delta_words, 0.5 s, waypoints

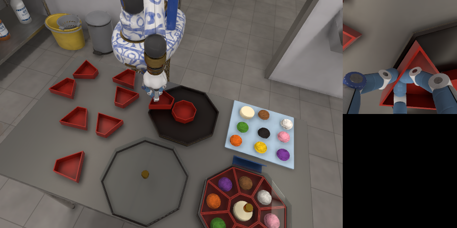R -19 695 556, 0 100 -2, 94 -1 -34, 0, tips 0 -11 144, 6 3 143, -5 3 142. Base. Camera 757, 6 83 56, 100 -7 0

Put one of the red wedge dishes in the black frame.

R right 6 down 16 near 2 tipright 1 open 5t500514492i483490487m517490487 B500500500
